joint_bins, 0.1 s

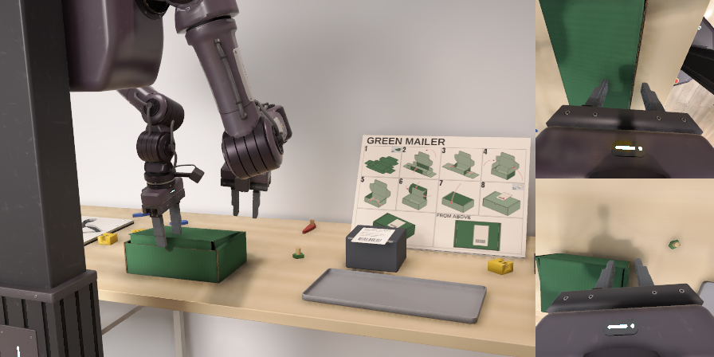R joints 2 17 -14 98 -62 -65 70, 448 -132 122, 24 16 -96, 19 -98 -11, 36. L joints 72 3 -123 100 -61 -32 98, 293 -12 98, 15 0 -99, -99 -2 -15, 60. Torso joints 899. Base. Camera -894 -745 492, 91 37 -19, 37 -93 -3

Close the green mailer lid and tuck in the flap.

123 160 105 142 171 136 104 84 127 130 128 126 131 131 124 138 128 128 128 128
